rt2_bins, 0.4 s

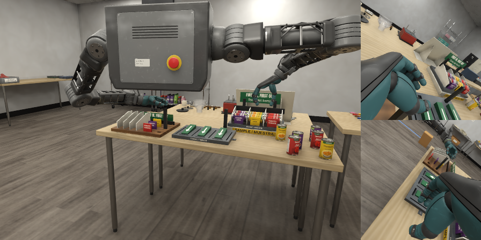R 372 -399 237, 0 0 -100, 14 99 0, 49, tips 15 15 124, 21 79 126, 4 79 125, -13 79 122. L 566 161 176, -17 -94 -31, -98 18 0, 30, tips 15 -24 125, 23 -69 126, 7 -69 126, -10 -40 66. Base. Camera -834 -244 431, 95 21 -24, 21 -98 0

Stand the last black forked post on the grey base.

0 128 128 128 128 128 128 126 128 128 128 128 128 128 128 128 128 128 128 128 128 128 118 128 128 128 177 128 128 128 128 128 128 128 128 128 128 128 128 128 128 128
